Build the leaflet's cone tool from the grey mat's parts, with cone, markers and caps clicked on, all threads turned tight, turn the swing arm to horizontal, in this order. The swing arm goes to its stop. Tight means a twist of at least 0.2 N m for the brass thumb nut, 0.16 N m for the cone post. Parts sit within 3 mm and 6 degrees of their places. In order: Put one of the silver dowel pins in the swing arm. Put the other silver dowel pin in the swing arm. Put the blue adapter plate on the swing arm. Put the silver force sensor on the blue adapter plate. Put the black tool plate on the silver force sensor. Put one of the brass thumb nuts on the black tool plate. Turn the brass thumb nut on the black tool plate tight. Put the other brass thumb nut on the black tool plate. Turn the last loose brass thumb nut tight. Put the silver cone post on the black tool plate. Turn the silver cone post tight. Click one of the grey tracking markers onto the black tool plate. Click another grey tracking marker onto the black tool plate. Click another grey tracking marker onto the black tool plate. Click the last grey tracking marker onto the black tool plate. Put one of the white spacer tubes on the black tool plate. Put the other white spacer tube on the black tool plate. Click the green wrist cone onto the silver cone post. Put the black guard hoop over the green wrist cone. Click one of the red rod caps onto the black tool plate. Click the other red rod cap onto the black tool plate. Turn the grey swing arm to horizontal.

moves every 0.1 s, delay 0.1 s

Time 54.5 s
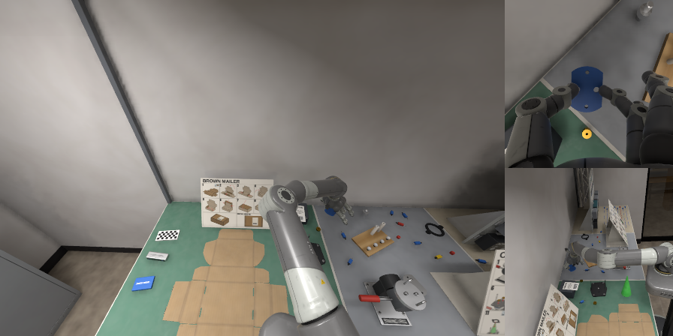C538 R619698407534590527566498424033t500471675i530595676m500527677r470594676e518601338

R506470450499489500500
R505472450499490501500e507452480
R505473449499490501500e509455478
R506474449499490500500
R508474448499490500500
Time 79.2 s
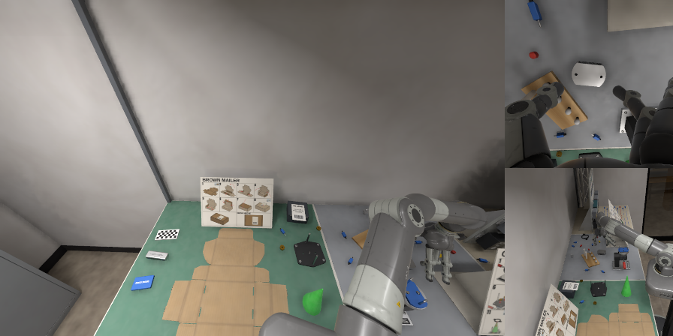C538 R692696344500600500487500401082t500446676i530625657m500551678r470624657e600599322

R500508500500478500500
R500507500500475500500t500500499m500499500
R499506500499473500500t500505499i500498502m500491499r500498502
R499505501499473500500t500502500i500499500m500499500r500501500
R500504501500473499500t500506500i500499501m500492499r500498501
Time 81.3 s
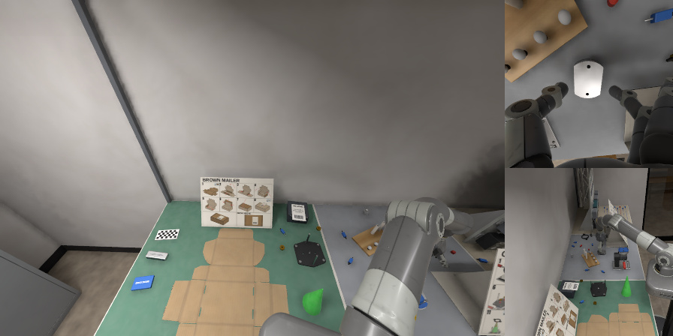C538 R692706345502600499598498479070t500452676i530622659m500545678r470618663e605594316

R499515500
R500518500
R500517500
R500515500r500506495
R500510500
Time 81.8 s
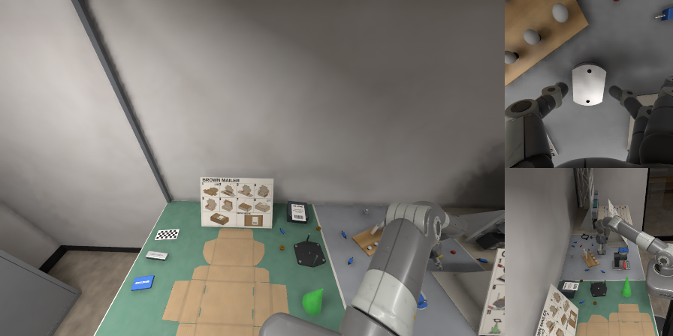C538 R691713345502600499598498478070t500452676i530622659m500545678r470616665e607599317

R500505500
Rr500505496
Rr500505496
Rt500504500i500502498m500496500r500506494
Rt500505500m500495500
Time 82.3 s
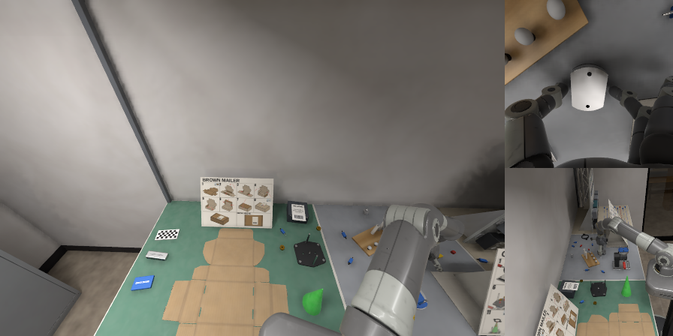C538 R691716345502600499598498478070t500452676i530622659m500545678r470620661e607601317

Rt500505500
Rt500505500i500503497m500495500
Rt500505500m500495500
Rt500505500m500495500
Rt500505500m500495500
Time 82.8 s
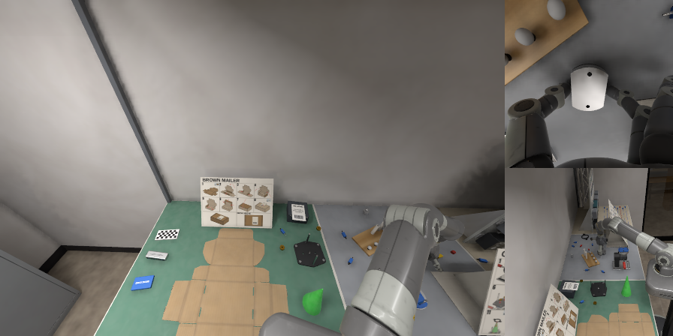C538 R691716345502600499598497478058t500458676i530621660m500539678r470620661e607601317

Rt500504499m500495499r500505496
Rt500512497i500501499m500483496r500502498
Rt500519495i500497502m500471491r500498502
Rt500522494i500494505m500468490r500493505
Rt500523494i500493505m500467490r500493506
Ri500495503r500493505
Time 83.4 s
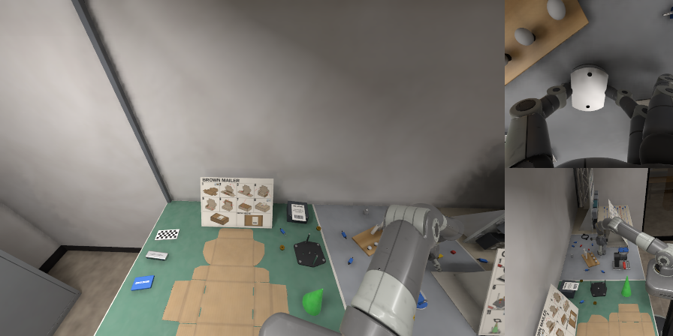C538 R691716345502600499598497478052t500461676i530614666m500536677r470615665e607601317

Ri500496503r500492505
Rt500522494i500493504r500492505
hold
Ri500496502r500493504
R499499500i500495502
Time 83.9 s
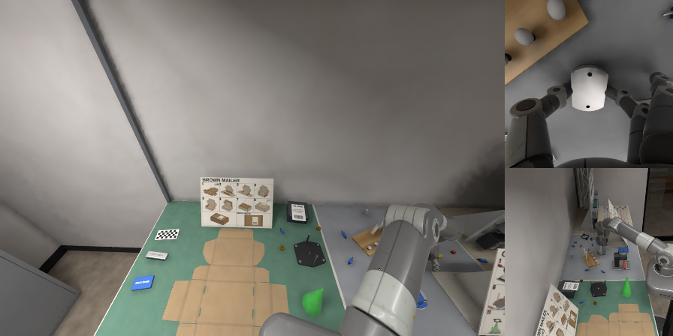C538 R691716345502600499598497478052t500461676i530604672m500536678r470605672e607601317

R499499501i500494503m500467489r500495502
Ri500494503r500496502
Ri500494503r500496501
Rr500496502
hold
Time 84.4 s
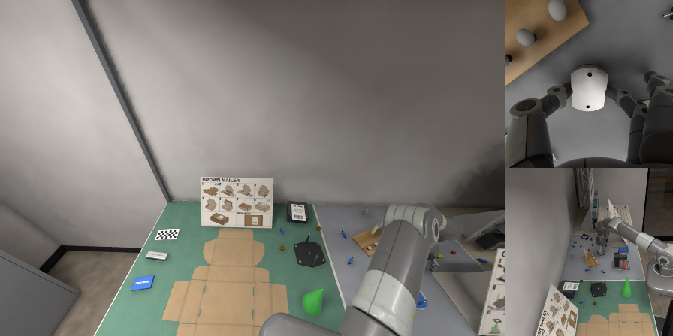C538 R691716345502600499598497478052t500461676i530597675m500536678r470597675e607601317

R500497500
R500494500
R499487499
R498480498
R495471495
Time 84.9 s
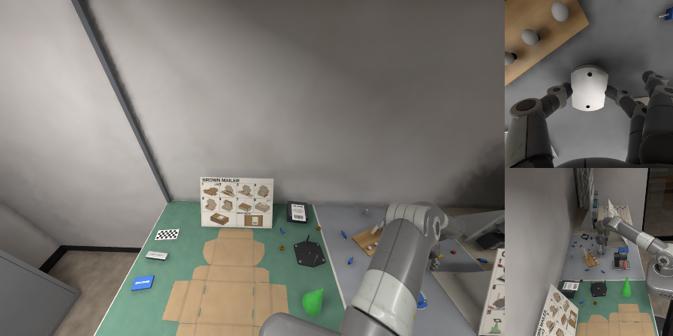C538 R691713345503600499598497478052t500461676i530596676m500536678r470595676e606599317

R491466491
R486461485500499500500e481464499
R480458480e477458496
R475456476
R473457474499499500500
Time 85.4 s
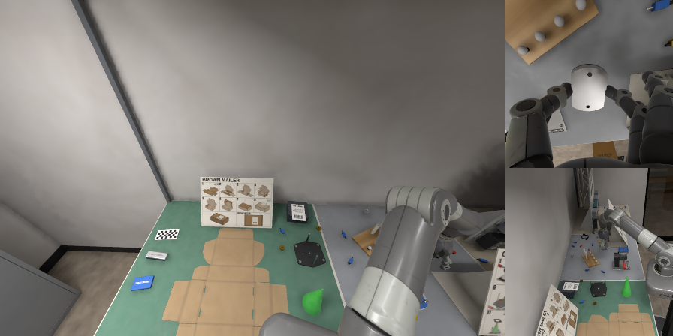C538 R683693337503600500598497479052t500461676i530596676m500536678r470595676e598580315

R471459472499498501500
R470461472
R470462470499498501500
R468464470499497501500
R466466469499497501500
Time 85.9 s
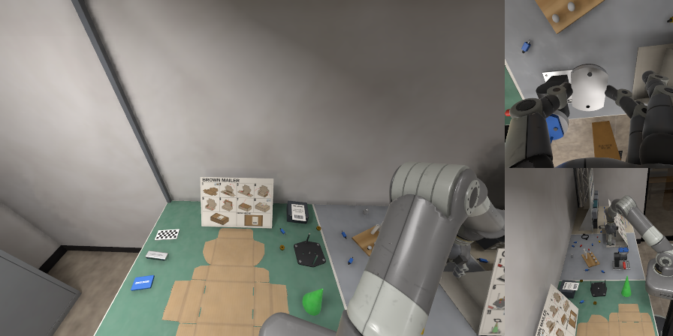C538 R667671322504600500598496483052t500461676i530596676m500536678r470595676e582555306

R465469468499496501500
R465474468499496501500
R467480470499495501500
R471488474499495501500
R476494479499495501500
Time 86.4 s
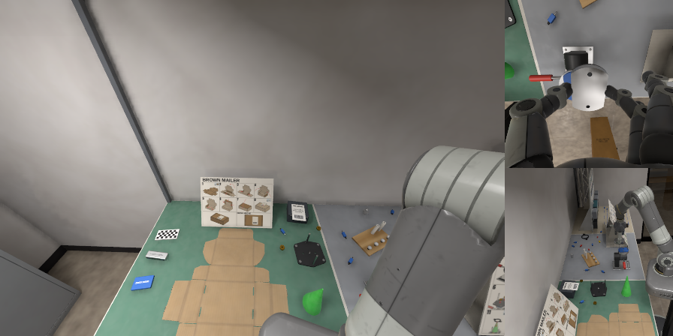C538 R648657305504600501599496491052t500461676i530596676m500536678r470595676e566536288

R482501484499496501500
R489508490499497501500
R495510495
R499505498499500501500
hold
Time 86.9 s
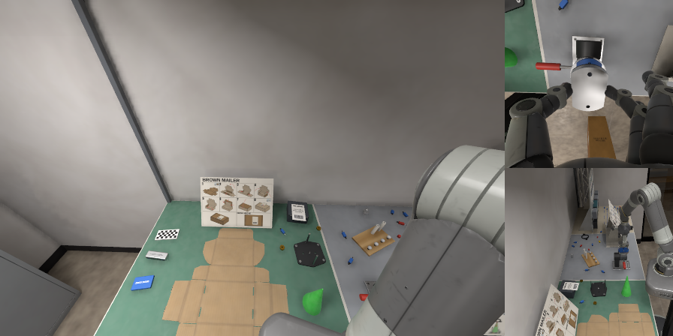C538 R641660299503600500600497496052t500461676i530596676m500536678r470595676e561532280

hold
hold
R500501500
R500503500499500500500
R500505500
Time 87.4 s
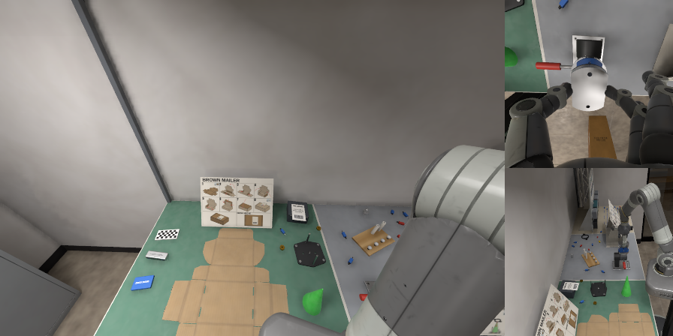C538 R641660299502600500600498496052t500461676i530596676m500536678r470595676e562532281

R500506500
R500506500
R500504500
R500502500
hold
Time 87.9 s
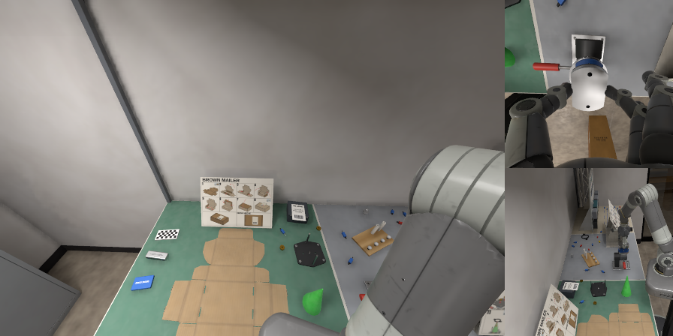C538 R641663299502600499600498496052t500461676i530596676m500536678r470595676e563533283

hold
hold
R499504500
R499510500e502504509
R500514500
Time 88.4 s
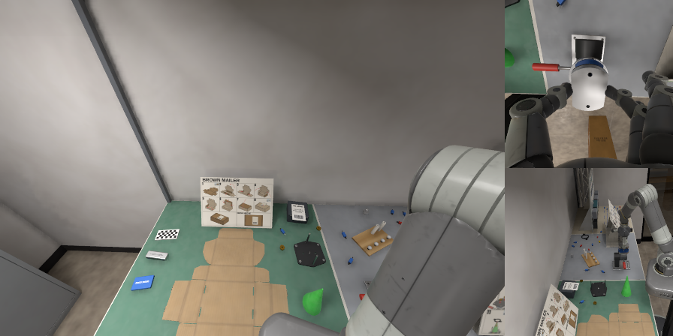C538 R641665299503600499600497496052t500462676i530596676m500536678r470595676e564534284

R500515500
R500513499
R499509499
R499505500
hold
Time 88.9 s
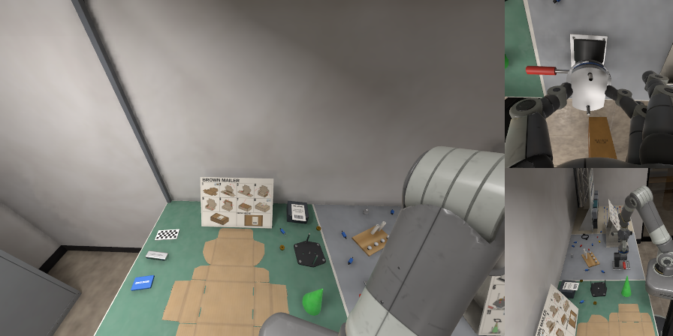C538 R641672299502600499600498496052t500462676i530596676m500536678r470595676e567537288

hold
Rt500511498m500483496
Rt500499500m500499500
Rt500498500m500501500
Rt500497500m500502500
R500501500t500496500m500503500
Rt500495500i500508496m500505500r500508496
Ri500517491r500517491
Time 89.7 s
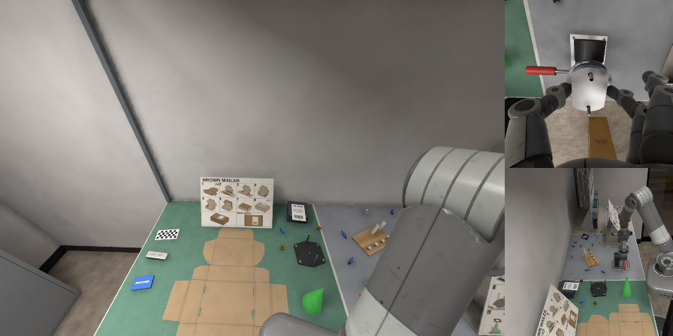C538 R641672299502600499600497496058t500459676i530596676m500540678r470595676e567537289

Ri500519489r500521487
Ri500515490r500519487
Ri500510492r500513490
R500496503500499500500t500491500i500509492m500508500r500508493
R501490507500496500500t500483500i500508493m500516500r500504496
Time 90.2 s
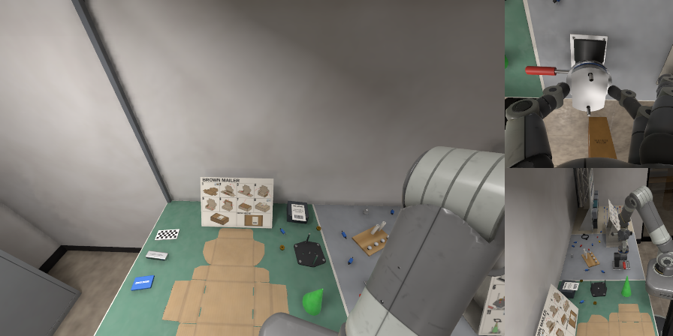C538 R641672299502600499600498496065t500455676i530617664m500543678r470620661e567537289

R501487514500491500500t500476500m500524500r500503497
R499488521500486500500t500474500m500526500r500503497
R493492525500482500500r500503497
R486495529500479500500t500487500r500503497
R478498529500478500500r500503497
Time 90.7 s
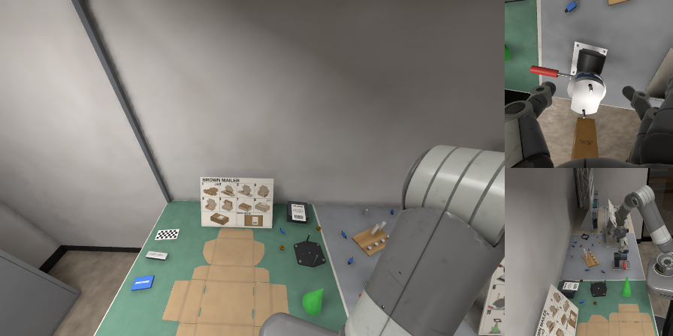C538 R640667308503600500599497517122t500427676i530624657m500573678r470620661e564535287

R471502528500477500500t500497500r500503497
R467505526501477500500
R466507525501478501500r500503497
R464508523500479501500r500503497
R463509523500479500500
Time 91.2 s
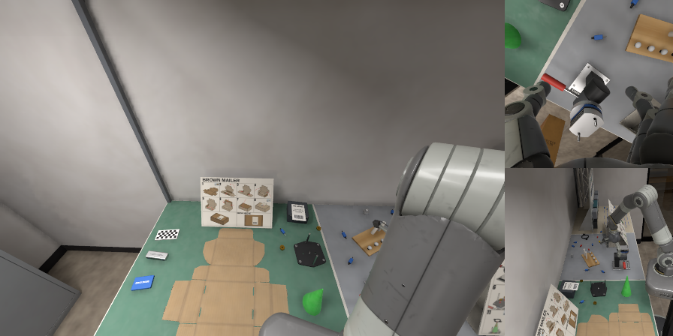C538 R625668323502600501582497557131t500422676i530624657m500576678r470617663e559533285

R463509523500479500500
R463510522500479501500r500506495
R463511522500479501500r500506495
R462512522500480500500
R462513522500480500500r500505496
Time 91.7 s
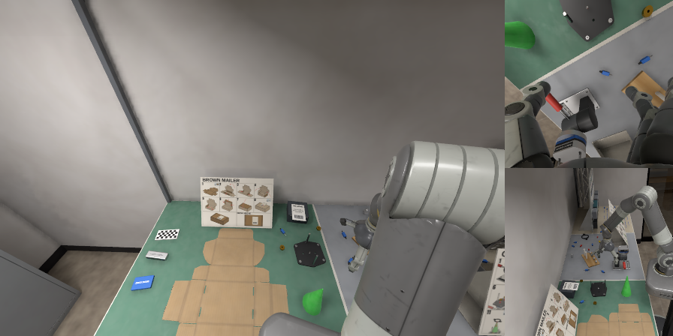C538 R604674336501600501552498585131t500421676i530624657m500576678r470617663e554533287

R462514522500480501500r500505496
R463514522501480501500r500505496
R464513521501480500500r500504496
R467513518500482500500r500503497e490507514
R472514516500485500500
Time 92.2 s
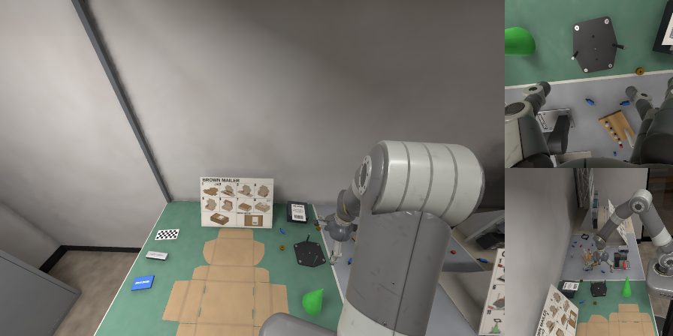C538 R583681348501600502515498599131t500421676i530624657m500576678r470622659e550536293

R479515513500488501500
R486515509501492501500
R492512504501496500500
R497505501
hold
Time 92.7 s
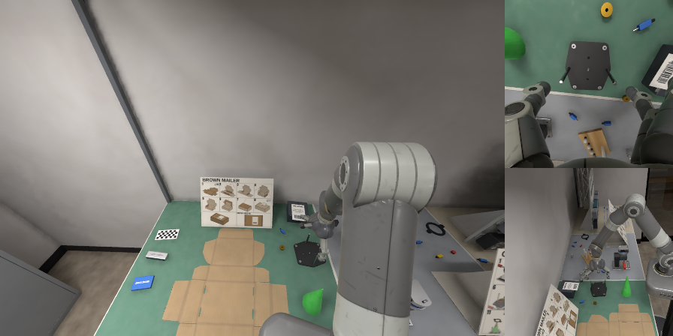C538 R573689354501600501496499600131t500421676i530624657m500576678r470625657e547540300

hold
hold
R501507499
R501514499
R501517500
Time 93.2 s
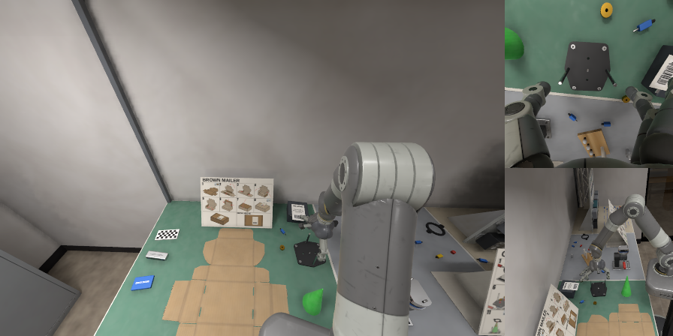C538 R573690354501600502496498600131t500421676i530624657m500576678r470625657e548541301

R501517500
R500516499
R500515500
R500512500
R500508500
